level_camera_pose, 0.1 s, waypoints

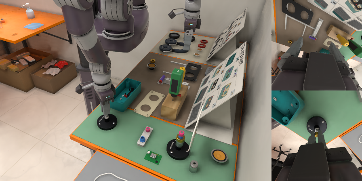R -126 587 619, 0 100 -1, 48 -1 -88, 12. L 247 411 904, 0 100 0, -20 0 -98, 94. Base. Camera 1462, 0 61 79, 100 0 0
R468647405500600499548499412012 L562603476500600500480500402094 B500500500

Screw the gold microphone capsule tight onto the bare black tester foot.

R468647405500600499549499413000 L561603476500600500480500402094
